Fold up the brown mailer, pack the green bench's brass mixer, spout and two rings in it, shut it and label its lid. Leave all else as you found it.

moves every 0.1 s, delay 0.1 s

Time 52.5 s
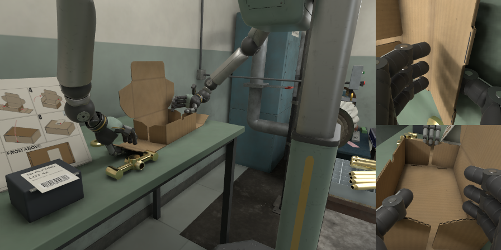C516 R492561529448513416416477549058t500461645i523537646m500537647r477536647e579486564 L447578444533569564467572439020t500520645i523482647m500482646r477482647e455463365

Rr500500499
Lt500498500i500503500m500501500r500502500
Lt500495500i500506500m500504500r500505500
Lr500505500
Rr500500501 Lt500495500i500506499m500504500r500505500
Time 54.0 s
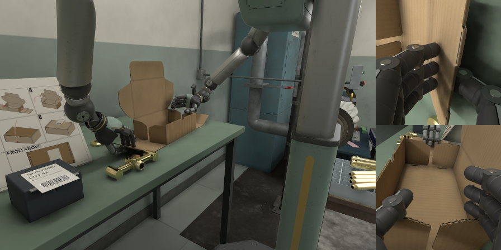C516 R491561529448514416416477549058t500461645i523537646m500537647r477538646e579486564 L447578443533569564467572439001t500512645i523494647m500493647r477494647e455463365

Lt500475486i500514493m500511494r500515493
Rr500497500 L500499500i500515493m500511494
L499497500r500516492
L499496499
L498495499
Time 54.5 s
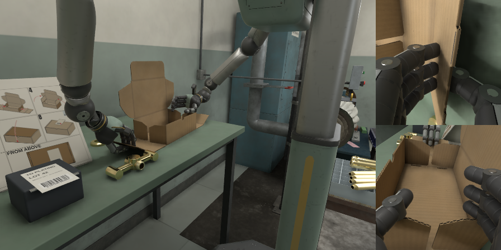C516 R492561529448513416416477549058t500461645i523537646m500537647r477536647e579486564 L447577444533569564467572439000t500510644i523494647m500494646r477494647e455462365

L499492500
L501488502
L502485504
L504481507e497487496
Rt500500501 L507479513
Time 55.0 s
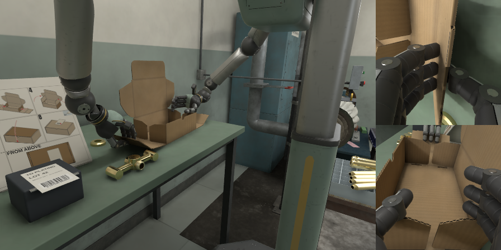C516 R492561529448514416416477549058t500461645i523537646m500537647r477536647e579486564 L448571445533569564467572439000t500509644i523494647m500494646r477494647e455458362

Rr500499500 L510477518499500500500
L512476522497500501500
R504515501t500501500 L513476525494500503500t500479489i500516492m500512494r500517491
L516477530486501507500
L518480534478501511500
